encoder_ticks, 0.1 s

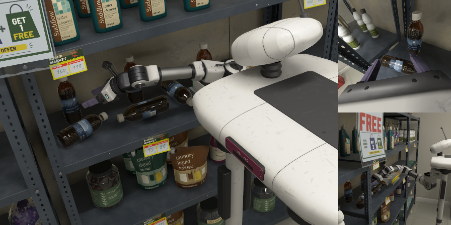R joints 30 103 -74 111 -114 49 47, 753 355 1169, 57 70 -44, 77 -63 0, 81. Torso joints 624. Base. Camera -525 587 1881, 77 -33 -54, -44 -89 -10
2394,3218,1208,3314,755,2600,2578,81,624,0,0,2048

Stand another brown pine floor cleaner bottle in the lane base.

2385,3212,1200,3273,773,2584,2538,102,624,0,0,2048
